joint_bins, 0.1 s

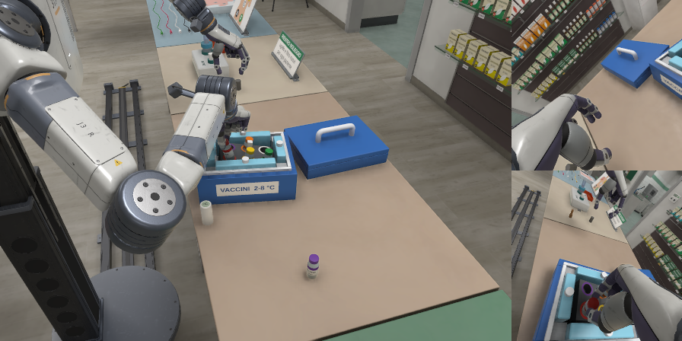R joints 43 47 -63 119 60 -59 7, 434 -78 153, -7 5 -100, 54 84 0, 8, tips 15 30 124, 16 61 126, 7 45 63, -10 43 56, -22 42 51. L joints 97 61 -119 119 45 -48 69, 520 233 193, 0 0 -100, -98 19 0, 52, tips 15 -13 125, 24 -80 125, 6 -80 125, -10 -40 66, -21 -39 59. Torso joints 856. Base. Camera 295 -889 728, 20 75 -64, 96 -27 -1

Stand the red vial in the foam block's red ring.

129 127 128 125 131 126 129 0 128 128 128 128 128 128 128 128 128 128 128 128 128 128 128 128 128 128 128 128 128 128 137 128 128 128 128 128 128 128 128 128 128 128 128 128 128 128 128 128 128 128
